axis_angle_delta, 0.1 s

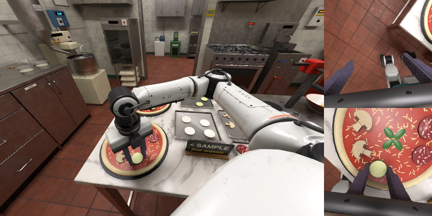R 378 -115 28, 0 0 -100, -4 -100 0, 43. L 369 213 211, 0 0 -100, 0 -100 0, 128. Base. Head -37 38. Camera 139 -52 445, 63 -48 -61, -61 -80 0

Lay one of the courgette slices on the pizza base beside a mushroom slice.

right position: 0.0 0.0 -0.3; gripper: 5.8
base: 0.0 0.0 0.0
